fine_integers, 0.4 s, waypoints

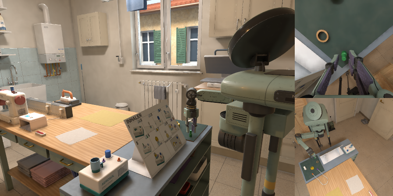R 600 -190 860, 0 1 -100, -49 -87 -1, 29. Base. Camera -123 808 1382, 73 -64 -24, -66 -75 -3
59956,-18952,85988,-30315,7977,36,2851,0,0,0

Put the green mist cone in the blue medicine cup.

59956,-18952,85988,-30319,7977,33,0,-9,6,-1
